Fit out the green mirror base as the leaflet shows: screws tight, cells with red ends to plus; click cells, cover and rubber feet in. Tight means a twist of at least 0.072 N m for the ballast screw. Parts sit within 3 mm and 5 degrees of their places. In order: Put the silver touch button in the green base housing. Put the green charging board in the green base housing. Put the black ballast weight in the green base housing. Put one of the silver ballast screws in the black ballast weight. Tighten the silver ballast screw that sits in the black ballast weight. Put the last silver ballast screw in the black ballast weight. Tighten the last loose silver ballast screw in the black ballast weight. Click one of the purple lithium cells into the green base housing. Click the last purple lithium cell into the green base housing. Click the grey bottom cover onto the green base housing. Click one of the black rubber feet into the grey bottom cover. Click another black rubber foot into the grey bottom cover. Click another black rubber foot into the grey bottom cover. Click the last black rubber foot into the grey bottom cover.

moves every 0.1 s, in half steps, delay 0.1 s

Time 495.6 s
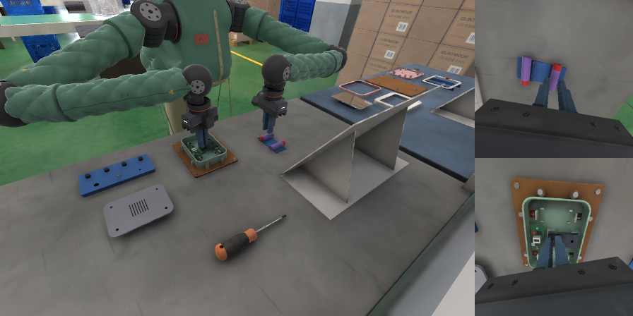C540 R473611396500600500572500570007e349568384 L530609418500600500445500584017e612569513

R501498502500612500500
R503498501499612498500e504510500
R503498501499612498500
R501498502500616500500
R501498502500614500500
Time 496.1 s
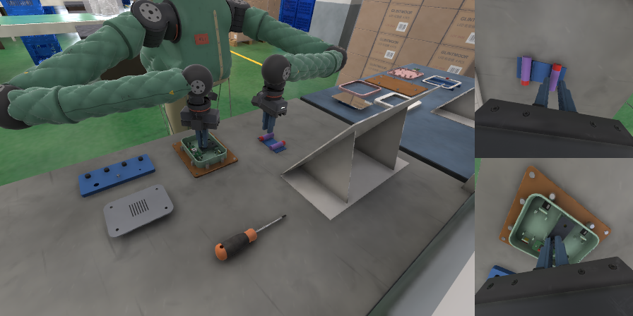C540 R473611396500600500599500483007e349570384 L530609418500600500445500584017e612569513

R501498502498614501500
R501498502498608501500
R501498502499574498500e504506500
R501498502499534498500
hold
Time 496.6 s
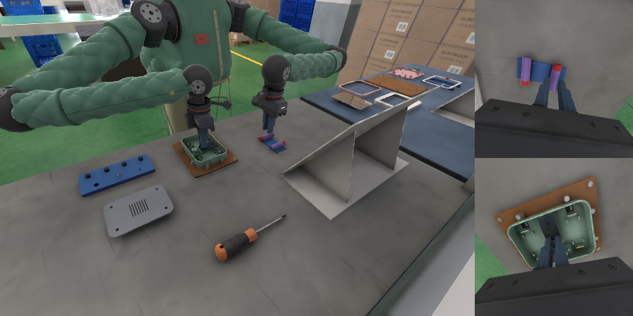C540 R473611396500600500543500410007e350573385 L530609418500600500445500584017e612569513

R501498502
R501498502500498500514
R501498502500488500506
R501498502500474500500
R500498500500444500500
R499496503498410501500
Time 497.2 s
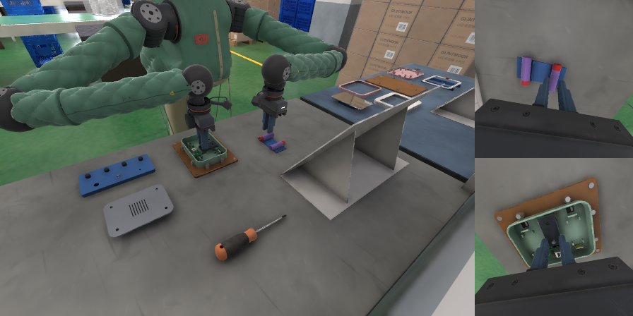C540 R474611396500600500550500414017e350573385 L530609418500600500445500584017e612569513

R499496503498394501500
R499496503500388500500
R501496502500390500500
R501496502500390500500e503492497
R501496504500388500500
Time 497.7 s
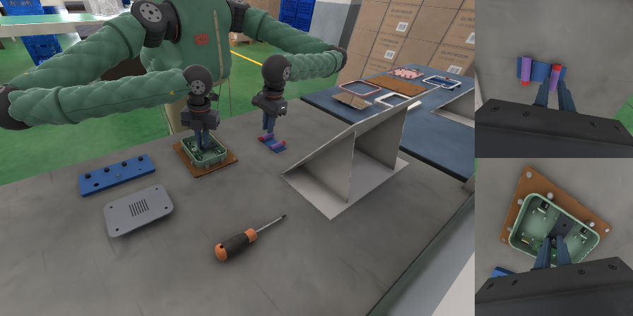C540 R473611395500600500599500489013e349571384 L530609418500600500445500584017e612569513

R499496503500390500500
R499496503500388500500
R501496502500390500500
R501498502500390500500
R499498503498390501500
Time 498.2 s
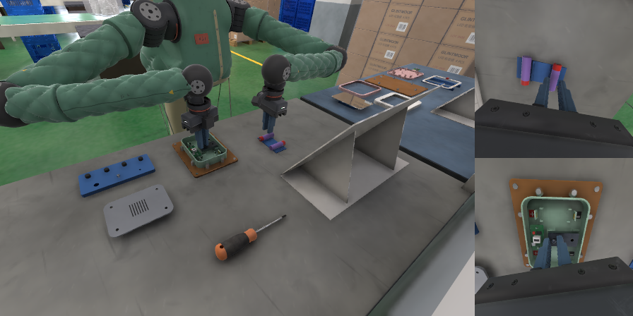C540 R473611395500600500559500581013e349568384 L530609418500600500445500584017e612569514

R499496503498390501500
R500496504500390500500
R501496502500392500500e505494496
R501496502498390501500
R499498503498390501500
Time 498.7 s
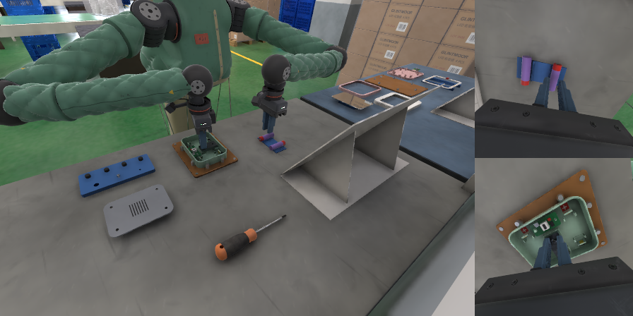C540 R473611395500600500461500592013e349567384 L530609418500600500445500584017e612569513

R500498504500390500500
R501496502500390500500
R501496502500388500500
R499498503500390500500
R500496504500390500500
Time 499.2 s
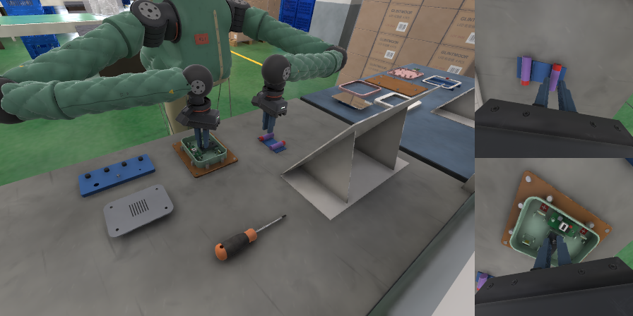C540 R473611395500600500401500513013e349565383 L530609418500600500445500584017e612569513

R501496504498390501500e509494494
R501496502498390501500
R501496502500390500500
R499498503500390500500
R499498503500390500500
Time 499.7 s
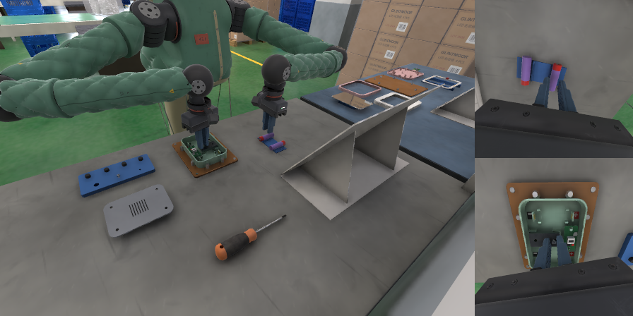C540 R473611395500600500438500421013e349563383 L530609418500600500445500584017e612569513

R499496503500414500500
R501496502500456500500
hold
hold
hold
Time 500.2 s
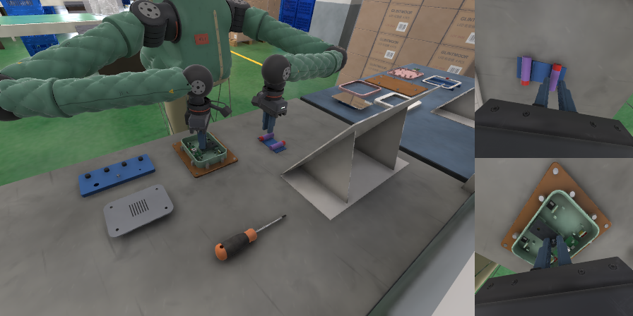C540 R473611395500600500494500400013e349563383 L530609418500600500445500584017e612569513

R500496504500514500487
R500496504500534500500
R501496502500566500500
R501496502500594500500
R501496502500608500500
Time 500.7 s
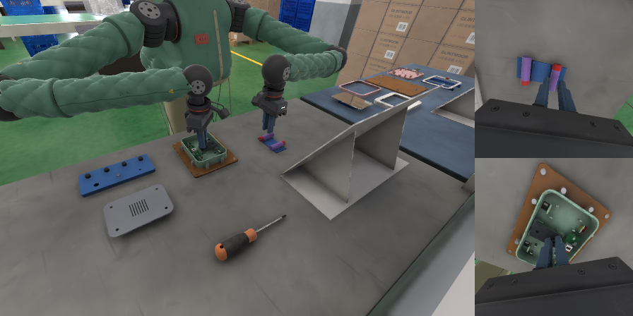C540 R473611396500600500468500405007e349563383 L530609418500600500445500584017e612569513

R501496502498612501500e507504497
R501498502498612501500
R501498502500612500500
R501498502499610498500
R501498502500612500500
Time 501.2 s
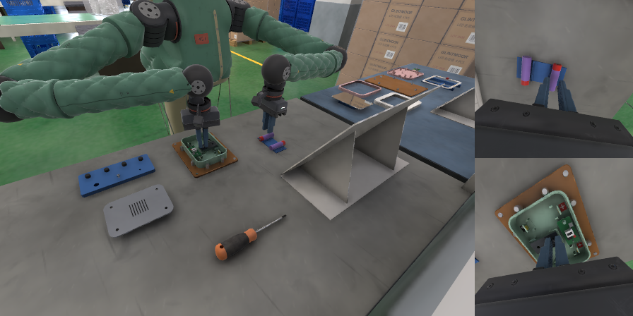C540 R473611395500600500402500478007e349564383 L530609418500600500445500584017e612569513

R501498502500610500500
R501498502500610500500
R501498502500612500500
R501498502500612500500
R501498502500610500500
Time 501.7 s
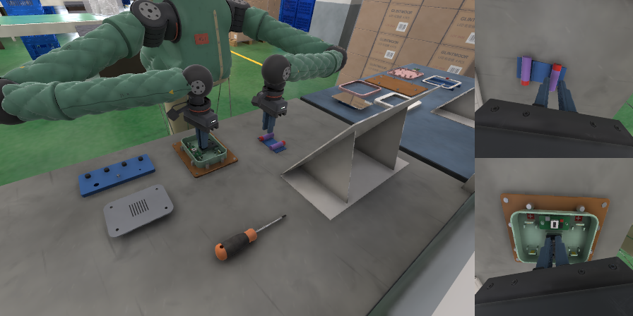C540 R473611396500600500432500574007e349566383 L530609418500600500445500584017e612569513

R501498502498612501500e506506498
R501498502498612501500
R501498502499610498500
R501498502499612498500
R501498502499612498500
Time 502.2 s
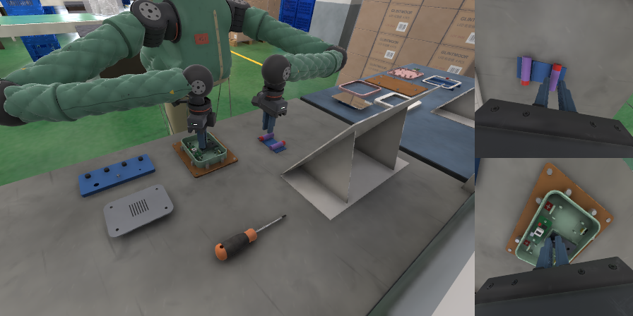C540 R473611396500600500528500596007e349567384 L530609418500600500445500584017e612569513

R503498501500612500500
R503498501500612500500
R502498499499610498500
R500498500497610499500e504508500
R500498500497612499500
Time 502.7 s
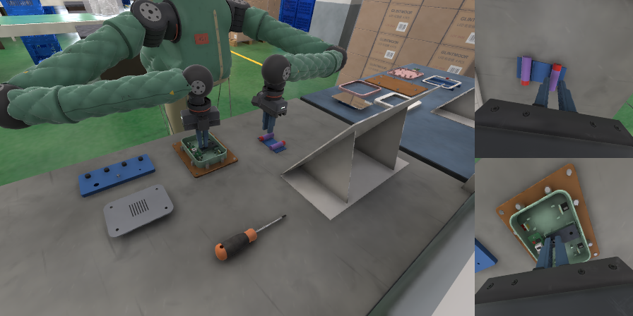C540 R473611396500600500597500525007e349570384 L530609418500600500445500584017e612569513

R500498500499614498500
R500498500500612500500
R500498500498610501500
R501498502498610501500
R501498502499578498500e504506500
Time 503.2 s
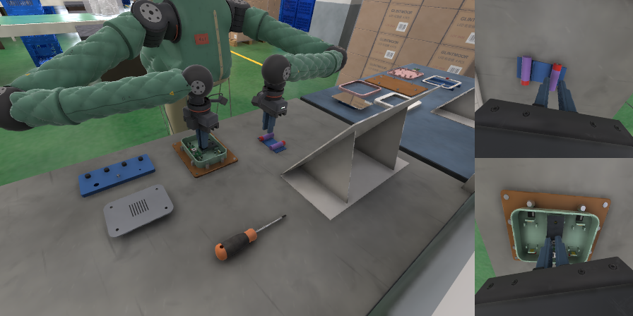C540 R473611396500600500570500429007e349572385 L530609418500600500445500584017e612569513

R501498502499536498500
hold
hold
R500498500498486501514
R500498500498468501505
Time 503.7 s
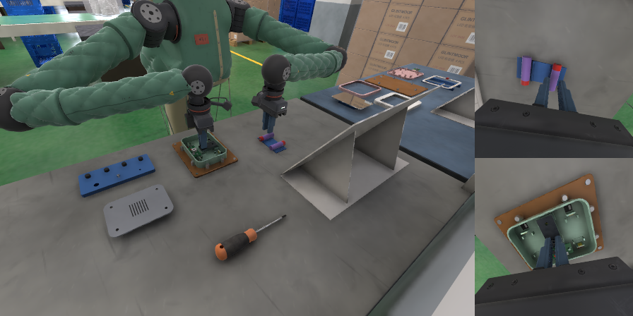C540 R473611396500600500541500409007e349572385 L530609418500600500445500584017e612569513

R501498502500436500500
R501498502500404500500
R501498502500388500500
R501496502500388500500
R499496503499388498500
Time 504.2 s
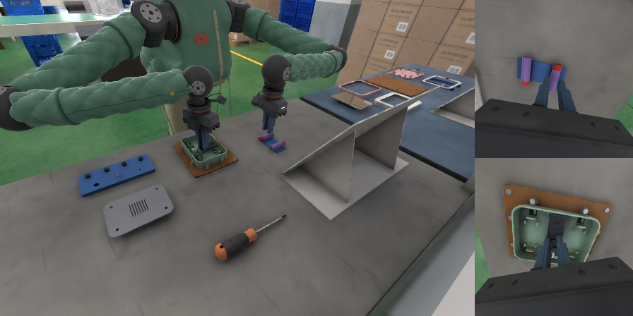C540 R473611395500600500588500453012e349572384 L530609418500600500445500584017e612569513

R499496503497390499500e501490497
R499496503498390501500
R501496502501390502500
R501498502500388500500
R501498502500390500500
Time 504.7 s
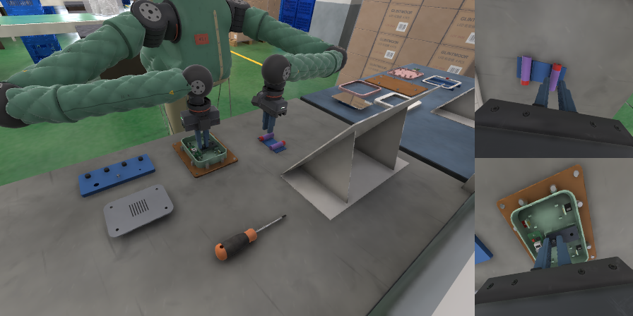C540 R473611395500600500585500553012e349569384 L530609418500600500445500584017e612569513

R499496503500390500500
R500496504500388500500
R500496504498388501500
R501496502498388501500e507494495
R501496502500390500500
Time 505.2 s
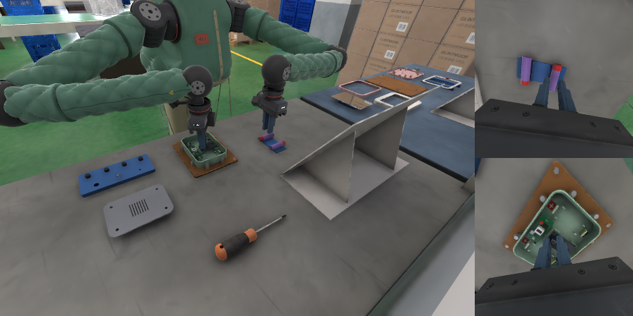C540 R473611396500600500497500600012e349568384 L530609418500600500445500584017e612569513

R499498503500388500500
R499498503500390500500
R501496502498390501500
R501496502498390501500
R501496504500388500500
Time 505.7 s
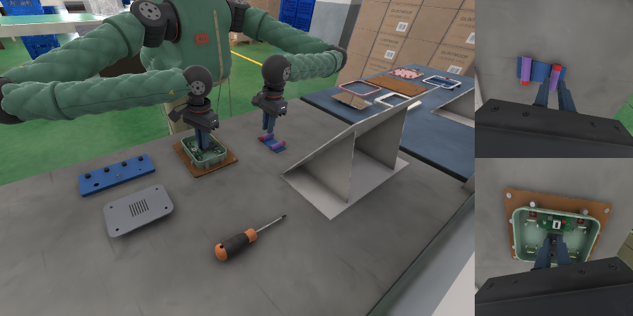C540 R473611395500600500413500550012e349566383 L530609418500600500445500584017e612569513

R499496503500388500500
R499496503500390500500
R501498502500388500500e505494496
R501498504500388500500
R501496502500386500500
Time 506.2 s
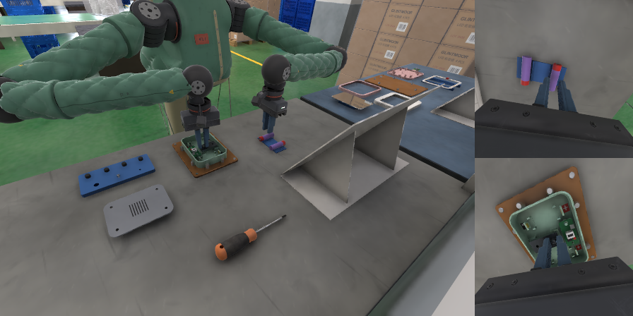C540 R473611395500600500408500460012e349564383 L530609418500600500445500584017e612569513

R499496503500390500500
R499496503500392500500
R499496503500422500500
R501496502500466500500
hold
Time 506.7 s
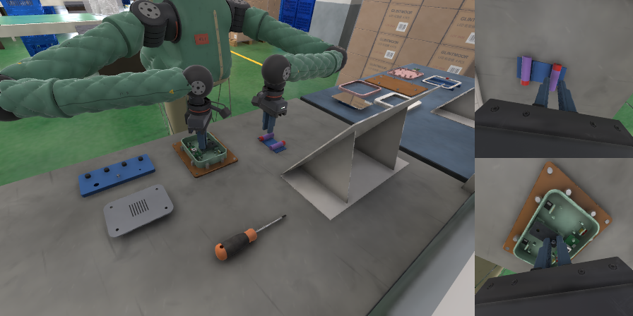C540 R473611395500600500490500400012e348563383 L530609418500600500445500584017e612569513

hold
R500498504499514498488
R500498504499532498500
R499496503498566501500
R501496502500596500500
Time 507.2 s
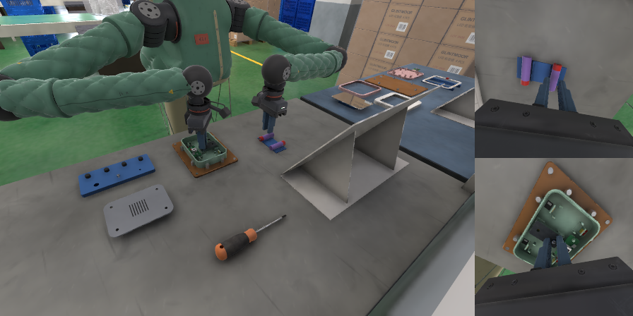C540 R473611396501600500482500402011e348563383 L530609418500600500445500584017e612569513

R501496502500608500500e506504498
R501496502500612500500
R501496502500614500500
R501496502500612500500
R501496502500610500500
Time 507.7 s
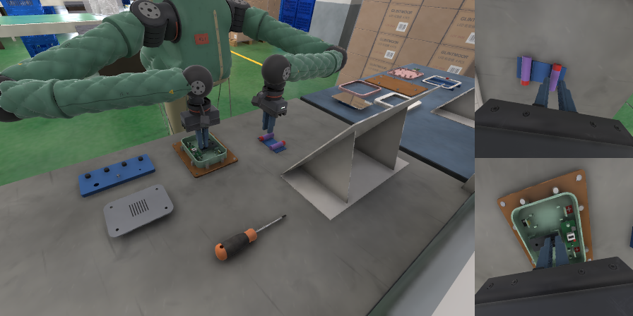C540 R473611395500600500409500459008e348564383 L530609418500600500445500584017e612569513

R501496502500612500500
R501496502500610500500
R501496502500610500500
R501498502500610500500
R501498502500610500500e504504499
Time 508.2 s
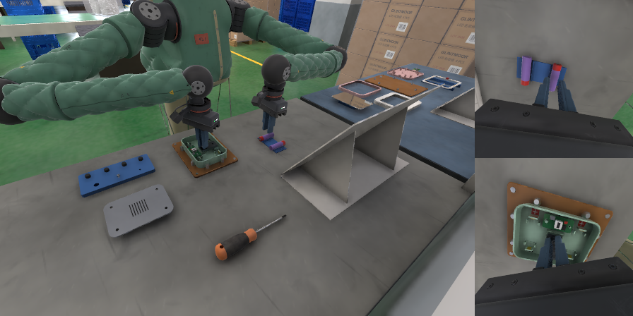C540 R473611395500600500418500558008e349566383 L530609418500600500445500584017e612569513

R501496502500614500500
R501496502500612500500
R501498502497612499500
R501498502499610498500
R501496502500608500500
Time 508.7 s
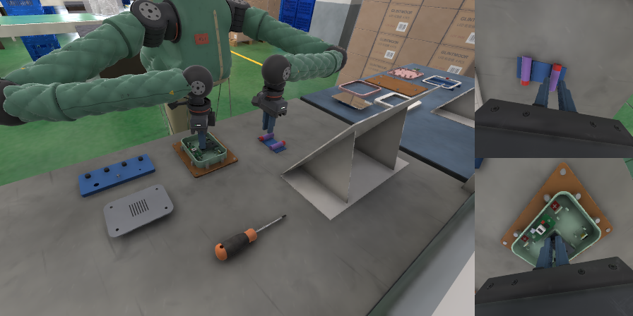C540 R473611396500600500499500600008e349567384 L530609418500600500445500584017e612569513

R501498502500610500500
R501498502500610500500
R501498502499612498500
R501498502499612498500e504508500
R500498500500612500500
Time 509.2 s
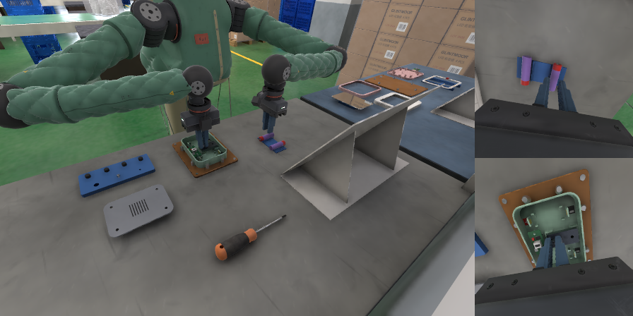C540 R473611396500600500590500544008e349570384 L530609418500600500445500584017e612569513

R500498500500608500500
R500498500500612500500
R501498502498612501500
R501498502498610501500
R501498502500608500500e506508500
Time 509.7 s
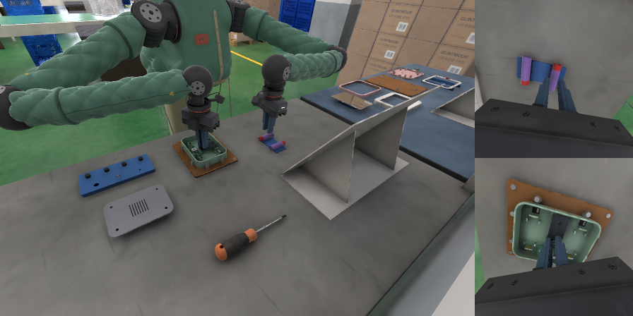C540 R473611396500600500583500444008e349572385 L530609418500600500445500584017e612569513

R501498502499578498500
R500498500500532500500
hold
R501498502498500501500
hold
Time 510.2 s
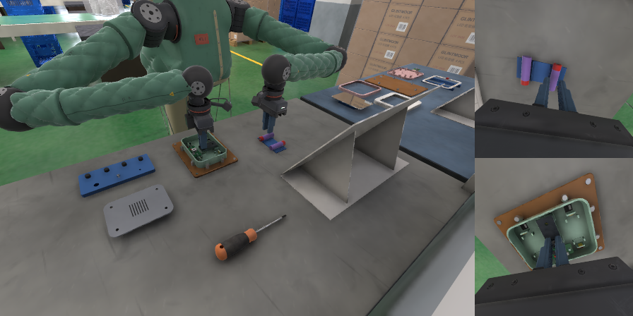C540 R473611396500600501541501409008e349572385 L530609418500600500445500584017e612569513

R501498502499498498514
R501498502499490498505
R500498500498476501500
R501496502498446501500
R500496504500412500500
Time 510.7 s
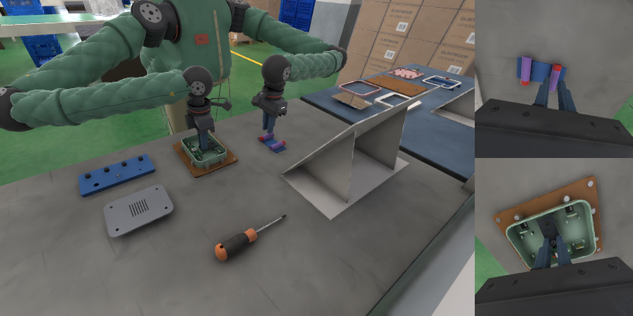C540 R473612395500600500548500412013e349572385 L530609418500600500445500584017e612569513

R499496503500394500500
R499496503500390500500
R501496502500388500500
R501496502500388500500
R501498502500388500500
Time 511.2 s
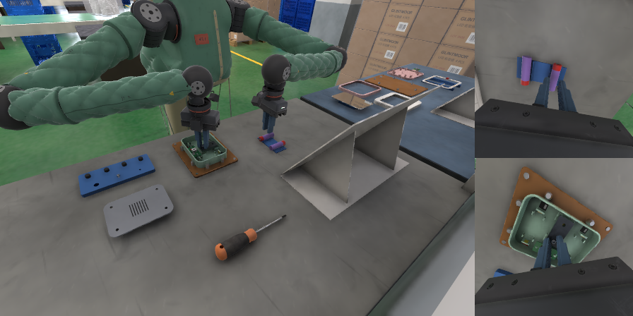C540 R473611395500600500599500487013e349571384 L530609418500600500445500584017e612569513

R500498504500388500500e505492496
R500496504498388501500
R501494502498388501500
R501496502500390500500
R501496502500388500500
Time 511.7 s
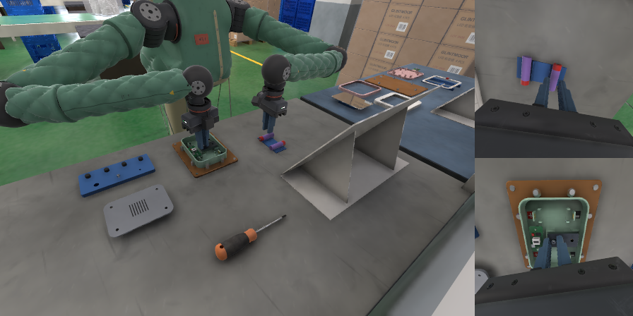C540 R473611396500600499570500572013e349568384 L530609418500600500445500584017e612569513

R499498503500388500500
R499498503500390500500
R499496503498390501500
R499496503498390501500
R501496502500390500500e505494496
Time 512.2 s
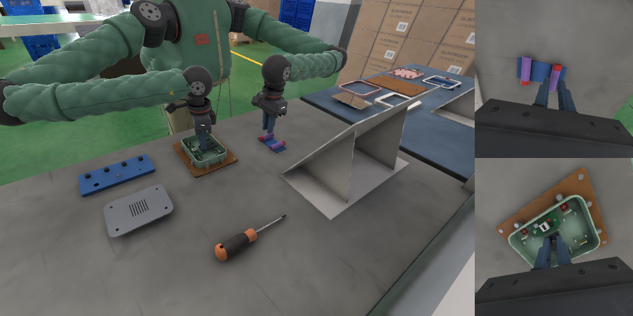C540 R473611395500600500463500593013e349567384 L530609418500600500445500584017e612569513

R501496502500390500500
R501496502500388500500
R500498504500388500500
R499498503498390501500
R501496502498388501500
